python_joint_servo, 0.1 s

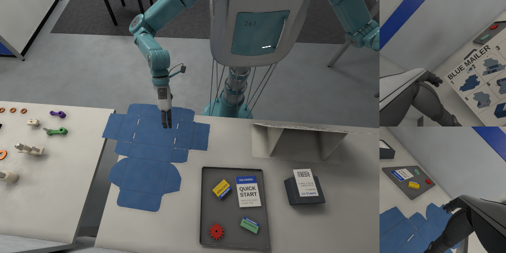R joints 1 56 1 122 44 -74 26, 415 -375 1077, 0 0 -100, 100 0 0, 96, tips 15 -12 123, 21 106 124, 4 106 125. L joints 13 44 15 110 46 -88 4, 442 445 1118, 0 0 -100, -100 0 0, 96, tips 15 12 123, 21 -106 124, 4 -106 125. Torso joints 471. Base. Camera 833 -258 1791, -44 -4 -90, 0 100 -5
right.servo_j([0.016, 0.975, 0.021, 2.125, 0.765, -1.289, 0.458])
right.gripper.move(0.096)
right.move_thumb(0.015, -0.012, 0.123)
right.move_index(0.021, 0.106, 0.124)
right.move_middle(0.004, 0.106, 0.125)
left.servo_j([0.220, 0.770, 0.260, 1.924, 0.801, -1.543, 0.069])
left.gripper.move(0.096)
left.move_thumb(0.015, 0.012, 0.123)
left.move_index(0.021, -0.106, 0.124)
left.move_middle(0.004, -0.106, 0.125)
torso.move(0.471)
base.move(0.000, 0.000, 0.000)

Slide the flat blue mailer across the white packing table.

right.servo_j([0.008, 0.977, 0.029, 2.125, 0.768, -1.285, 0.455])
left.servo_j([0.218, 0.770, 0.261, 1.931, 0.800, -1.546, 0.072])
base.move(-0.008, -0.028, -0.004)
